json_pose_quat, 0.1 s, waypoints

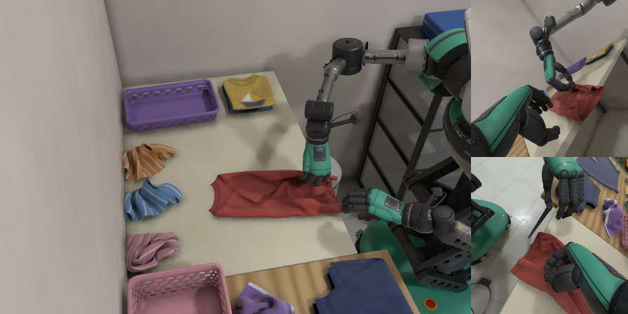R 514 -58 823, -5 -39 -92, 9 91 -39, 0, tips 16 45 121, 21 58 125, 4 56 124, -13 53 122, -28 55 109. L 457 92 829, 47 -40 -79, -60 50 -62, 40, tips 15 -20 124, 21 -74 125, 4 -75 125, -12 -75 121, -27 -77 110. Base. Camera 921 792 1772, -14 -71 -69, -98 19 0
{"right": {"position": [0.514, -0.058, 0.823], "rotation": [0.016, -0.050, -0.978, 0.201], "gripper": 0.000, "thumb": [0.016, 0.045, 0.121], "index": [0.021, 0.058, 0.125], "middle": [0.004, 0.056, 0.124], "ring": [-0.013, 0.053, 0.122], "little": [-0.028, 0.055, 0.109]}, "left": {"position": [0.457, 0.092, 0.829], "rotation": [0.138, -0.400, 0.856, -0.297], "gripper": 0.040, "thumb": [0.015, -0.020, 0.124], "index": [0.021, -0.074, 0.125], "middle": [0.004, -0.075, 0.125], "ring": [-0.012, -0.075, 0.121], "little": [-0.027, -0.077, 0.110]}, "base": [0.000, 0.000, 0.000]}

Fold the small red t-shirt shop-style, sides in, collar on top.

{"right": {"position": [0.513, -0.054, 0.823], "rotation": [0.016, -0.051, -0.978, 0.202], "thumb": [0.017, 0.053, 0.118], "index": [0.020, 0.051, 0.122], "middle": [0.004, 0.054, 0.123], "ring": [-0.013, 0.054, 0.122], "little": [-0.028, 0.056, 0.110]}, "left": {"position": [0.457, 0.091, 0.828], "rotation": [0.141, -0.402, 0.855, -0.297], "gripper": 0.039, "thumb": [0.015, -0.019, 0.124]}}
